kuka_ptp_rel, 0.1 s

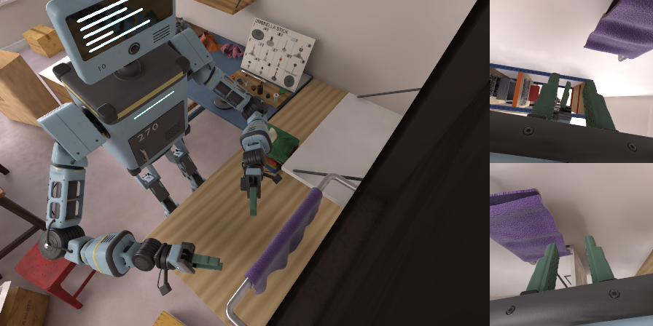R joints 46 48 -35 104 -153 7 -62, 618 -230 1083, 86 51 8, 7 3 -100, 33. L joints 63 24 -57 96 -150 8 -70, 590 -35 1080, 61 -79 8, -6 5 100, 30. Torso joints 480. Base. Camera 835 -320 1854, -40 42 -81, 76 64 -4

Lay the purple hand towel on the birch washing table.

R: PTP_REL {A1 -0.48, A2 -3.20, A3 1.50, A4 -2.73, A5 -1.53, A6 -2.93, A7 -1.33}
L: PTP_REL {A1 -0.79, A2 -2.20, A3 1.21, A4 -3.58, A5 -1.04, A6 -4.10, A7 -1.23}
